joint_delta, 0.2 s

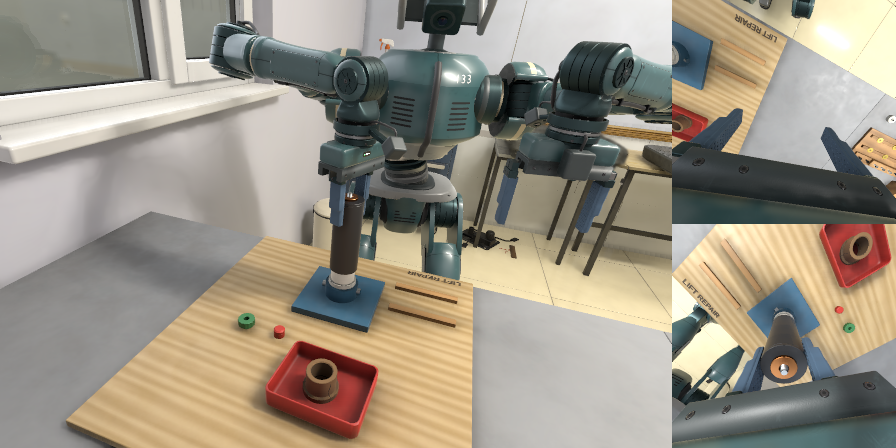R joints 108 37 -103 96 -76 87 2, 476 -159 192, 0 0 -100, 82 -58 0, 49. L joints 103 29 -91 84 -79 97 -125, 511 132 230, 0 0 -100, 0 100 0, 110. Torso joints 341. Base. Camera 1045 -143 456, -89 -6 -45, -10 99 7

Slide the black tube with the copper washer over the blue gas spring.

R490501496503491490502490 L500500500500500500500500 B500500500
